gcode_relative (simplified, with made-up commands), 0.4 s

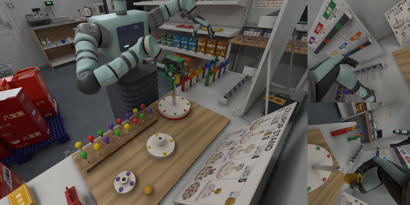R 435 -15 237, 53 -5 -85, 10 100 1, 21, tips 13 21 104, 18 56 105, 3 54 105. L 420 202 357, 0 0 -100, -87 -50 0, 81, tips 13 10 103, 18 -89 104, 3 -90 105. Base. Camera 838 -525 577, -60 52 -61, 69 72 -7

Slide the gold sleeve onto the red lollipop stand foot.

T1 G91 G1 X-19.3 Y4.0 Z1.2 A0.3 B0.0 C1.3 S6.6
